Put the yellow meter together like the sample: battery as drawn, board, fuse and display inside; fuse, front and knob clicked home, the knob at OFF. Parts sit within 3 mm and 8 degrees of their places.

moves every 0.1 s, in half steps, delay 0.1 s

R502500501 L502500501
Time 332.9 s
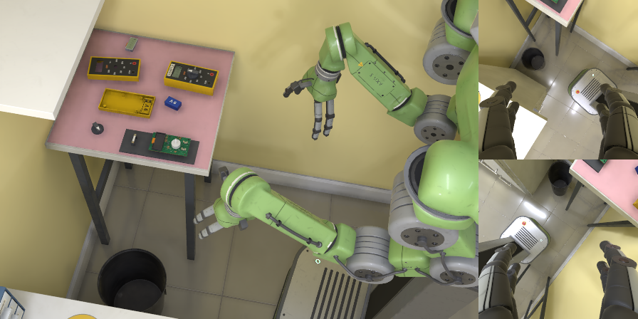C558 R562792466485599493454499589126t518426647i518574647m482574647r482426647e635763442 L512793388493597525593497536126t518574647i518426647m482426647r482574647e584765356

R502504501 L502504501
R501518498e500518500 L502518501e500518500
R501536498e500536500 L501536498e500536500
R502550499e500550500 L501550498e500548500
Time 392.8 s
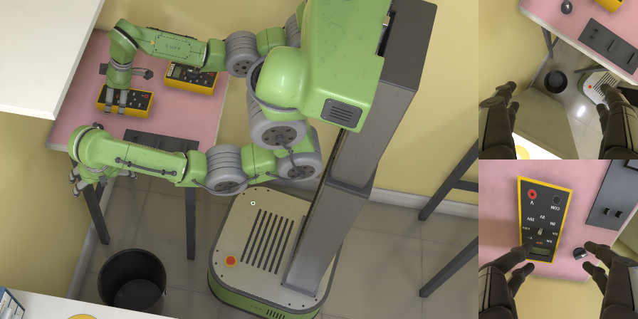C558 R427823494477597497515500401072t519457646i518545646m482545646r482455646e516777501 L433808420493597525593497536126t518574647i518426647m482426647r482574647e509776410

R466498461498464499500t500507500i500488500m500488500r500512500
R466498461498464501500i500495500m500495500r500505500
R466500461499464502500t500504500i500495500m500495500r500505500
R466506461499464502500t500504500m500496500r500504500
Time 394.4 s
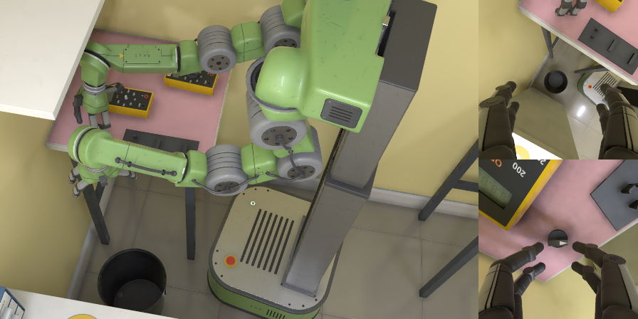C558 R413836478481597486559500419044t519470646i518530646m482529646r482470646e502771497 L434808420493597525593497536126t518574647i518426647m482426647r482574647e509776410

R504504501
hold
Rt500502500i500498500m500498500r500502500
Rt500508500i500493500m500495500r500508500
Rt500509500i500490500r500510500
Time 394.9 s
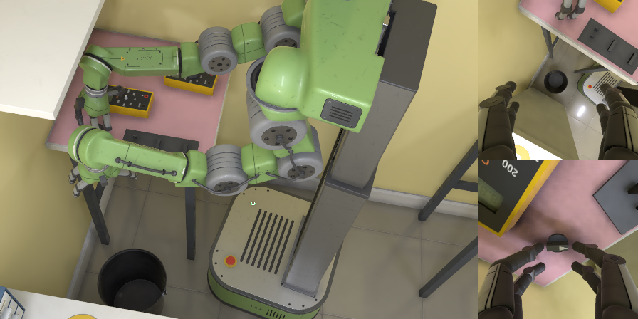C558 R414837478480597486558500419042t519471646i518529646m482529646r482471646e503771497 L434807420493597525593497536126t518574647i518426647m482426647r482574647e509776410

Rt500504500i500496500m500495500r500504500
Rt500499500i500501500m500496500r500504500
Rm500496500
Rt500509498i500488497m500489497r500511497
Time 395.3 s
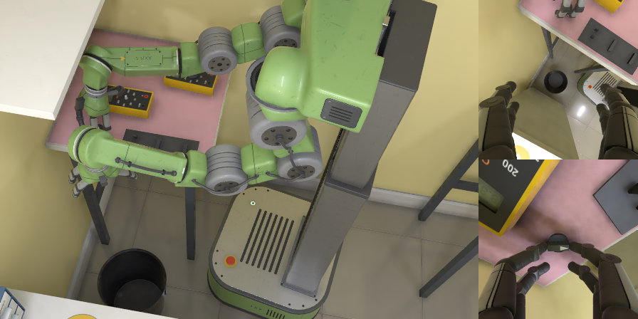C558 R414837478480597486558500419034t519476646i518526646m482522646r482479646e503771497 L434808420493597525593497536126t518574647i518426647m482426647r482574647e509776410

Rt500526489i500464484m500467484r500533483
Rt500539478i500448466m500453467r500548466
Rt500538477i500449465m500462472r500538471
Rt500534482i500453472m500473483r500527483
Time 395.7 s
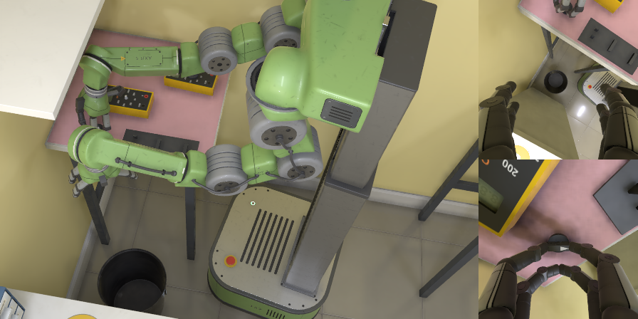C558 R414837478480597486558500419027t519480645i518523645m482506639r482496639e503771497 L434808420493597525593497536126t518574647i518426647m482426647r482574647e509776410

Rt499528487i500459479m500480489r500520489
Rt499525489i500463482m500483492r500517492
Rt500523491i500466485m500486493r500514493
Rt500520493i500469487m500488495r500511495
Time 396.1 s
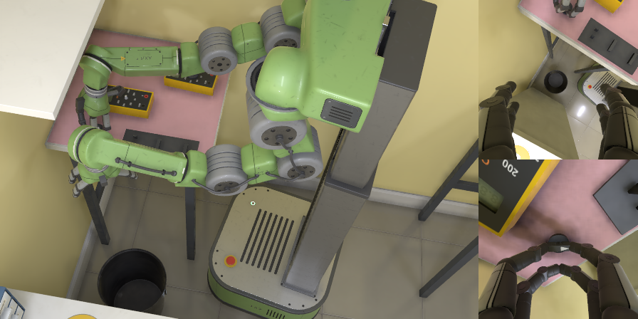C558 R414837478480597486558500419027t518479646i518523646m482507641r482496640e503771497 L434808420493597525593497536126t518574647i518426647m482426647r482574647e509776410

R502494501t500518494i500473490m500492497r500508497
R502474501t500516495i500476492m500494498r500505498
R502450501t500514496i500480494m500498500r500502500
R503432503500504500500t500510497i500484496m500502501r500498501
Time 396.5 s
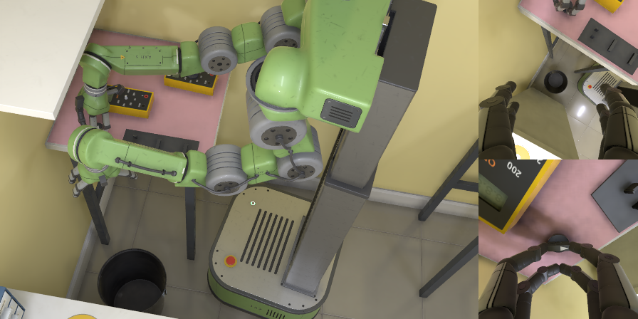C558 R413832478480597486558500419028t518479647i518523646m482507642r482495642e503770497 L434808420493597525593497536126t518574647i518426647m482426647r482574647e509776410

R508428507501510498500t500508498i500488497m500505502r500495502
R512434514500526494500t500506498i500490497m500507502r500493502
R517444520499544489500t500505498i500492498m500507502r500492502
R520464525498554487500t500504498i500493498m500506501r500493502
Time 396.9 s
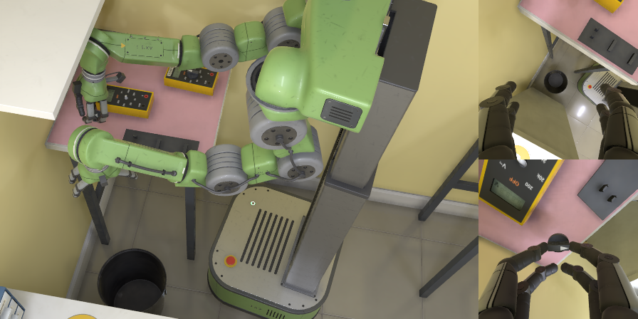C558 R415819480481598489543498410030t518478647i518523647m482514644r482489644e503767497 L434807420493597525593497536126t518574647i518426647m482426647r482574647e509776410

R520482525500556487500t500504499i500494499m500505502r500495502
R522494525502558488500t500508498i500490497m500499500r500502500
R522496525501558490500t500513496i499483494m500491497r500510496
R522498525500558492500t500517494i499476491m500483493r500516493e503498503
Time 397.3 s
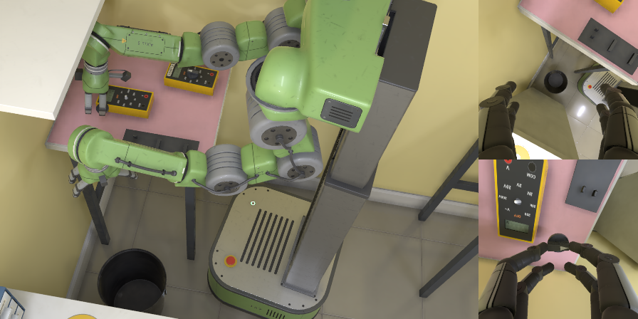C558 R419817485486599495504496400029t518478647i518523647m482515645r482488644e504767498 L434808420493597525593497536126t518574647i518426647m482426647r482574647e509776410

R522500525502558492500t500515494i499479492m500489495r500510495e501498502
R522498525504558493500t500512496i499483494m500499499r500501500e501500502
R521500527504558495500t500509497i499487496m500504502r500496502e501504502
R521498527504558495500t500506498i499490497m500506503r500493503e501504502
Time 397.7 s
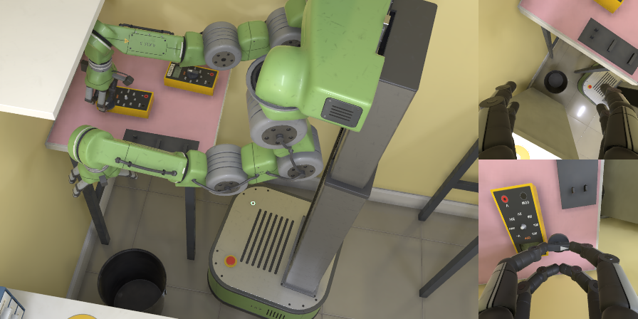C558 R423817491490599502463498407029t518479647i518523647m482509642r482494642e506768498 L434807420493597525593497536126t518574647i518426647m482426647r482574647e509776410

R524500526504558495500i499491498m500507503r500493503e501504502
R522498525505558497500t500505499i499492498r500494502e501504502
R522498525506556500500t500507498i499490497m500502500r500498500e503504503
R522500525506558500500t500509498i499487496m500497499r500503499e503504503
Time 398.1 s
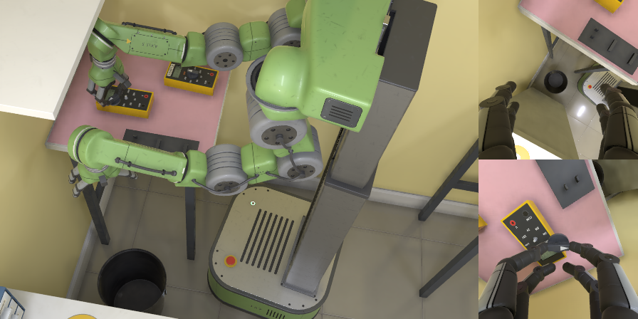C558 R427817496494599508429502430030t518478647i518524647m482515645r482487644e507769499 L434808420493597525593497536126t518574647i518426647m482426647r482574647e509776410

R522500525506558500500t500510497i499486496m500495498r500505498e501504502
R521498527508558500500t500511496i499484495m500495498r500506498e501504502
R521498527508558502500t500510497i499486496m500498499r500502499e501504502
R522498525510556503500t500507498i499489497m500502501r500498501e501504502
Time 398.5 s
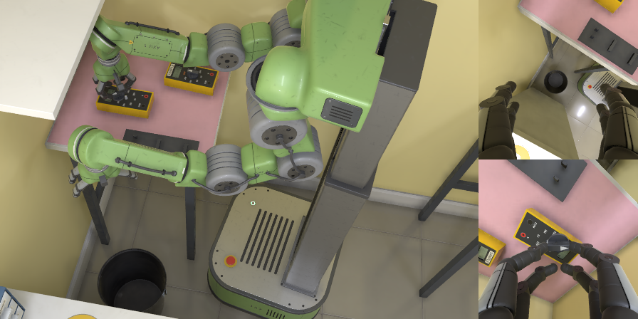C558 R431817501498599515407504465029t518479647i518523647m482510643r482492642e508770499 L434808420493597525593497536126t518574647i518426647m482426647r482574647e509776410

R522500525510556503500t500506498i499490497m500505502r500495502e503504503
R522502525509556505500t500505498i499492498m500506502r500494502e504506501
R520506525510554507500t500505499i499493499m500505502r500495502
R518522518509542505500t500506498i499491497m500501500r500498500
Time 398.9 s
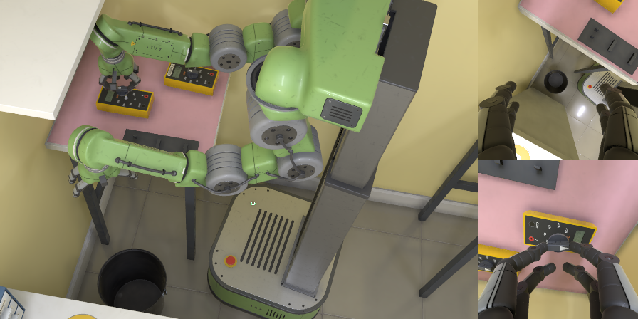C558 R435818506502598522400501504030t518478647i518524647m482516645r482487645e510772500 L434808420493597525593497536126t518574647i518426647m482426647r482574647e509776410

R513536512506528502500t500509497i499487496m500495498r500504498
R507528506t500511496i498484495m500493497r500507497
Ri498484495m500493498r500507498
Rt500512496i498483494m500495498r500505498
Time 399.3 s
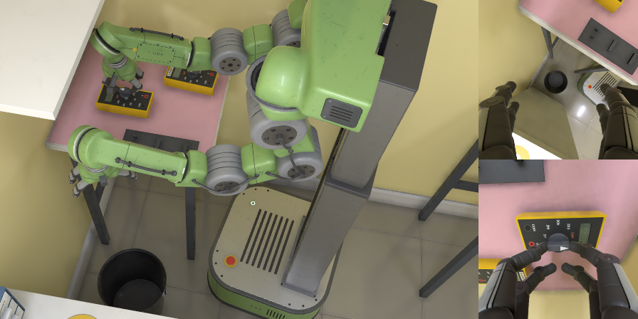C558 R437823508504597524401500516029t518478647i518523647m482510643r482491642e510775500 L434808420493597525593497536126t518574647i518426647m482426647r482574647e509776410

Rt500511497i498484495m500498500r500502500
Rt500509498i498486496m500502501r500499501
Rt500508498i498488497m500504502r500496502
R502502501501500502500t500506498i498491498m500507502r500494502
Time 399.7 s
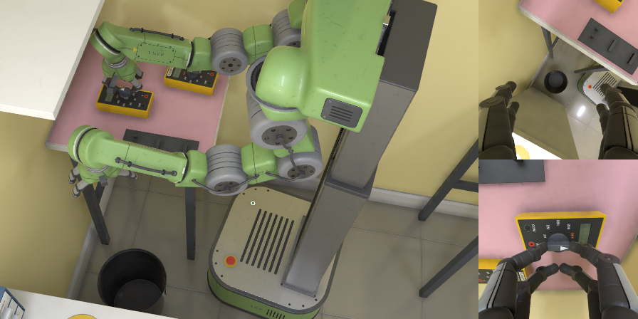C558 R437823508504597524401500516029t518478647i518523647m482510643r482492643e510775500 L434807420493597525593497536126t518574647i518426647m482426647r482574647e509776410

R502508501t500505498i498493498m500507502r500493502
R504514501501500502500t500504499i498494499m500506502r500494502
R504514501i498494498m500504501
R504516501t500508498i498489497m500498499r500502499
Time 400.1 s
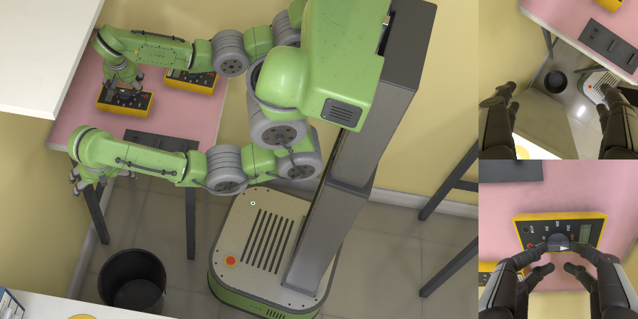C558 R437825508503597525401499516030t518478647i518524647m482517645r482485645e511777500 L434808420493597525593497536126t518574647i518426647m482426647r482574647e509776410

R502514501t500510497i498486496m500493498r500507498
R502512501i498486496m500493498
R502506501i498486496
Rt500508498i498488497m500501500r500499500
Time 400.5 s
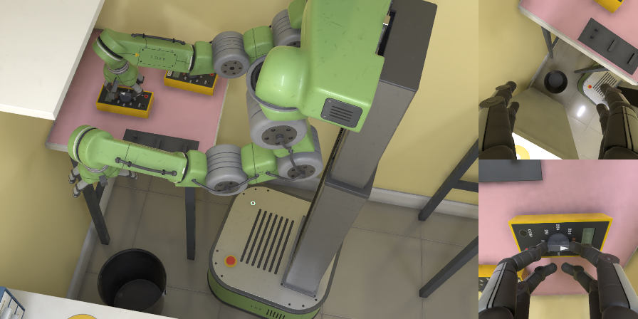C558 R437828508503597525401499516029t518478647i518523647m482511644r482491643e511778500 L434808420493597525593497536126t518574647i518426647m482426647r482574647e509776410

Rt501507498i498491497m500504501r500496501
Rt501505498i498492498m500506501r500494501
Rt500505499i498493499m500505502r500495502
Rt500504499i498494499m500504502r500496502
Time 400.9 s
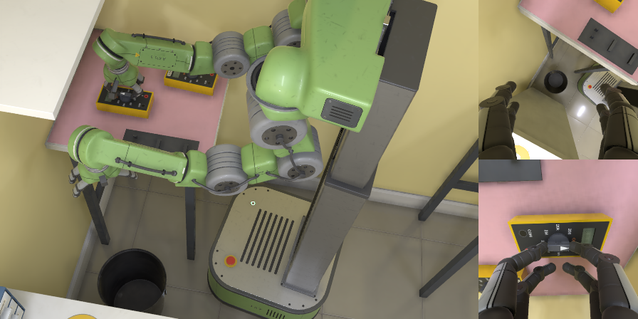C558 R437828508503597524401499516030t519478647i518524647m482516645r482486644e511778500 L434807420493597525593497536126t518574647i518426647m482426647r482574647e509776410

R502506501t500507498i498489497m500498500r500502500
R502514501t500509497i498486496m500494498r500506498
R504520501i498488496m500495498r500505498
R504526501t500507498i498490497m500499499r500501499
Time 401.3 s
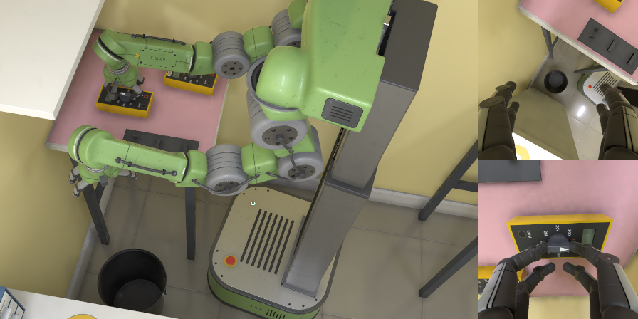C558 R437829508502597524401498516029t519478647i518523646m482513644r482489644e511778500 L434807420493597525593497536126t518574647i518426647m482426647r482574647e509776410

R504530501i498490498
R504532501t500509498i500489498m500499500r500501500
R505524504t500513496i500482495m500493497r500507497
R505514504t501520493i500472489m500483492r500517492
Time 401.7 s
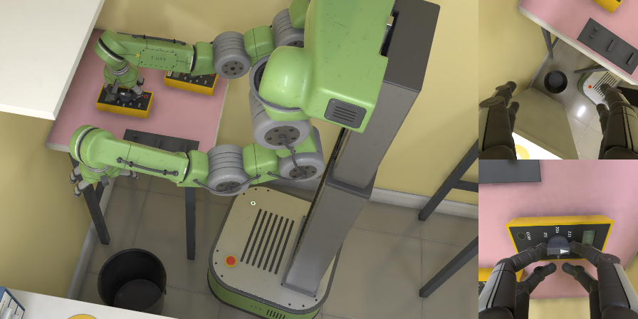C558 R437829507502597523401498516029t518479646i518523646m482512644r482491643e511778500 L434807420493597525593498536126t518574647i518426647m482426647r482574647e509776410

R503504503t501524491i500466486m500480490r500520489
R503496503t500518494i500475491m500489495r500511494
R506494502t500506498i500492498m500498499r500502499
Rt499499499i500501500m500503501r500497501
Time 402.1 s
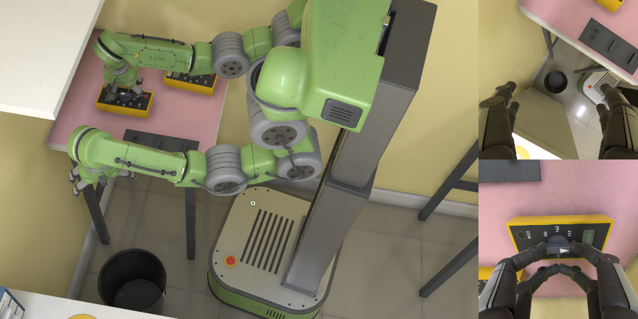C558 R437829508503597524401499516028t518479646i518523646m482507641r482495641e511778500 L433808420493597525593497536126t518574647i518426647m482426647r482574647e509776410

Rt500498500i500502500m500504501r500496501
Rt500498500i500502500m500504501r500496501
R502498501t500498500i500502500m500504501r500496501
Rt500495500i500505500m500509502r500491502
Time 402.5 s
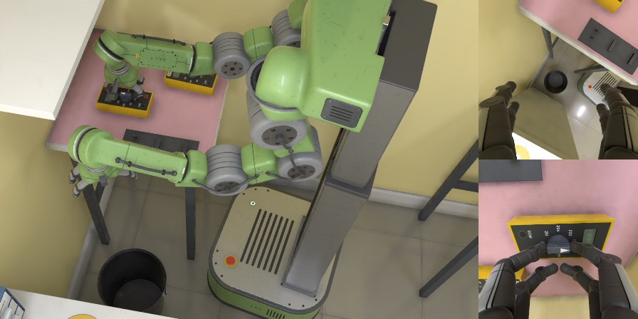C558 R437829508503597524401499516034t518476646i518526647m482511643r482491642e511778500 L434807420493597525593497536126t518574647i518426647m482426647r482574647e509776410

Rt500495500m500514503r500484503
Ri500503500m500514503r500484503
Ri500500499m500510502r500488502
R502496501i500499500m500506501r500493501
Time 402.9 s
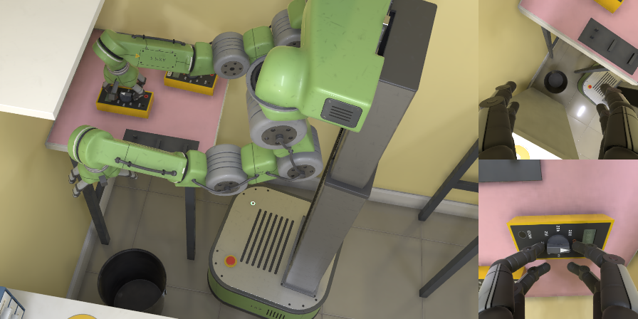C558 R437829508503597525401499516043t518471646i518530646m482525646r482475646e511778500 L434807420493597525593497536126t518574647i518426647m482426647r482574647e509776410

R502482501t501500501r500496501
R502466501m500502501
R504462501
R504468501
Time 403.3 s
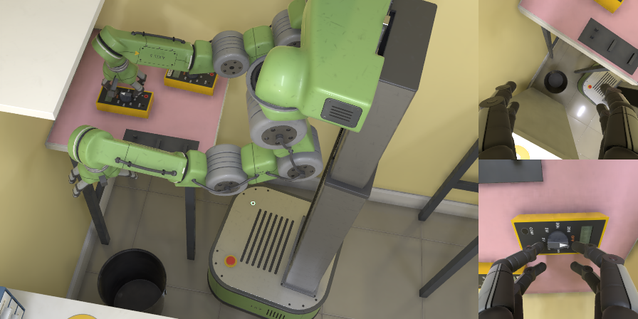C558 R437824508503597524401499516042t519471647i518529647m482528647r482472646e511776500 L434807420493597525593497536126t518574647i518426647m482426647r482574647e509776410

R503480503
hold
hold
R502498501
R502500501t500504500i500497500m500497500r500503500
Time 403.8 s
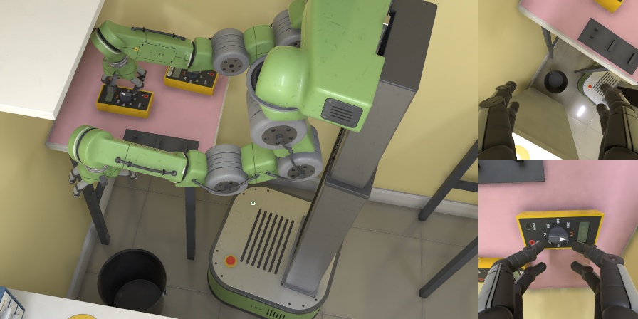C558 R437821508503597524401499516042t519471647i518529647m482529647r482472646e511775500 L434808420493597525593497536126t518574647i518426647m482426647r482574647e509776410

R502506501500502500500t500509500i500492500m500491500r500508500
R501512502499502498500t500513500i500488500m500487500r500512500
Rt500513500i500488500m500487500r500512500
R502504501t500506500i500493500m500494500r500507500
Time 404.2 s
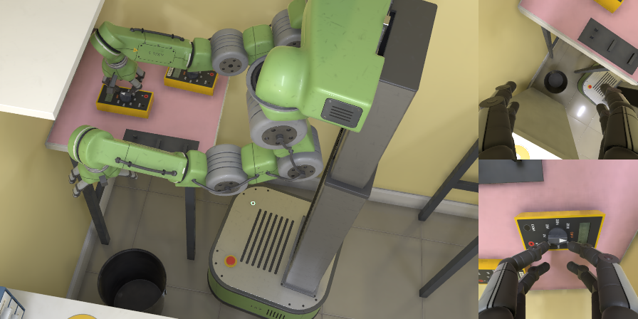C558 R437823508504597524401500517019t519483647i518519647m482518647r482482647e510775500 L434807420493597525593497536126t518574647i518426647m482426647r482574647e509776410

R502508501t500504500i500495500m500495500r500505500
R504518501t500504499i500496499m500495498r500504499
R503520503t500511496i500487495m500485494r500513495
R503520503t500502499i500497499m500497499r500503499
